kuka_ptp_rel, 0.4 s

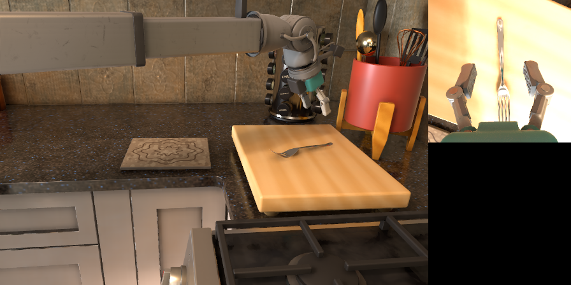R joints -22 211 205 1 -61 -1, 967 376 1080, 44 20 -87, 39 -92 -1, 50. Torso joints 751. Camera 636 -370 1309, 11 92 -38, 99 -11 2

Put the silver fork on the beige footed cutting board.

PTP_REL {A1 0.00, A2 0.4, A3 0.4, A4 -0.02, A5 -0.46, A6 0.01}
SET_torso({t1 0.9})
